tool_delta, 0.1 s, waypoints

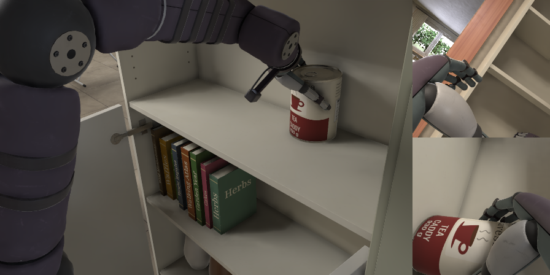R 198 322 749, 67 71 21, -30 0 96, 94, tips 15 -11 141, 21 97 141, 4 99 141, -13 98 136, -27 102 121. L -476 152 826, 97 4 -23, -23 42 -88, 114, tips 15 24 137, 21 -109 141, 4 -109 141, -13 -110 136, -28 -111 118. Camera 753, -3 48 88, 100 7 0

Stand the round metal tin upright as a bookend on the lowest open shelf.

R499506494500501501485t501528502i499484500m500490500r500495500l500500500 L500500500500500500500
